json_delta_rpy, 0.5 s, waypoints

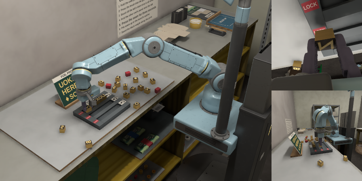R 464 532 89, 0 0 -100, -11 -99 0, 26. Camera -496 1366 1064, 51 -64 -57, -78 -62 0

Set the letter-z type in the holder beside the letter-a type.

{"arm": {"position": {"x": 27.7, "y": -38.5, "z": 0.3}, "rotation": {"roll": 0.1, "pitch": 0.0, "yaw": -45.2}, "grip": 0.00}}
